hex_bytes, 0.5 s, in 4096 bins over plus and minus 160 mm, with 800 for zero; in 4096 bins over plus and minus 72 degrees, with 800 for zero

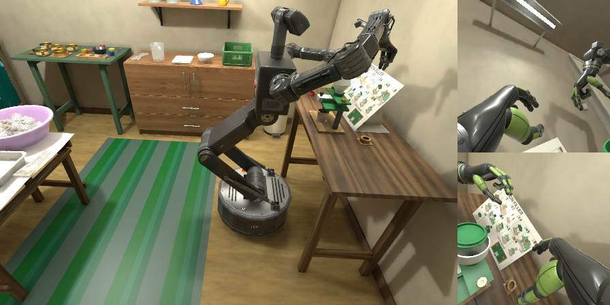R 656 324 1093, 0 100 0, 90 0 45, 92, tips 15 -7 124, 24 100 126, 6 100 125, -10 40 67, -21 39 59. L 714 331 1331, 36 22 -91, -33 94 9, 34, tips 15 -22 124, 24 -71 125, 6 -71 125, -10 -40 66, -21 -39 60. Base. Camera 1476, 2 60 80, 100 -3 0

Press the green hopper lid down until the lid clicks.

8008048018008008000BE8008008008008008008008008008008008008008008008318767DD851849841A5B800800800800800800800800800800800800800800800800800800
